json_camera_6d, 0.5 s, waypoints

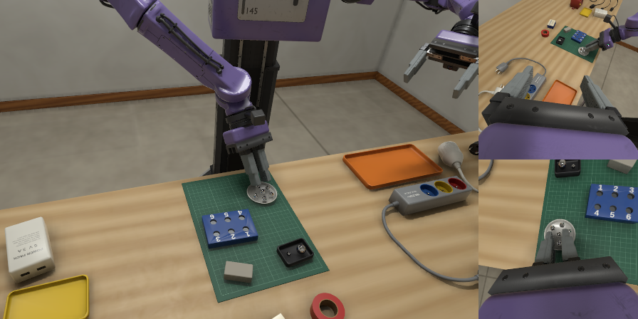R 47 42 753, 29 95 10, -82 30 -48, 18. L 415 -166 715, -63 77 -14, -68 -45 58, 94. Camera 543, 9 -77 -63
{"right": {"position": [0.047, 0.042, 0.753], "rotation": [0.491, -0.061, -0.869, -0.820, 0.304, -0.484], "gripper": 0.018}, "left": {"position": [0.415, -0.166, 0.715], "rotation": [-0.387, -0.458, -0.800, -0.678, -0.447, 0.584], "gripper": 0.094}}

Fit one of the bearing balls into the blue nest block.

{"right": {"position": [0.046, 0.052, 0.761], "rotation": [0.491, -0.064, -0.869, -0.820, 0.305, -0.485], "gripper": 0.018}, "left": {"position": [0.415, -0.166, 0.715], "rotation": [-0.387, -0.459, -0.800, -0.678, -0.447, 0.584], "gripper": 0.094}}
